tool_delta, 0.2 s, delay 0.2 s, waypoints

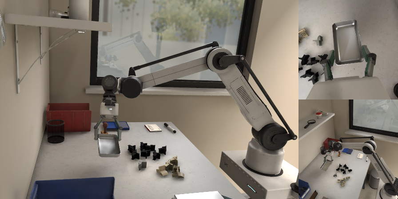R -142 478 1090, 7 86 -51, -97 -6 -23, 88. Camera 583, 2 25 97, 100 -8 0

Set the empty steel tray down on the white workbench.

R520477578506516501491
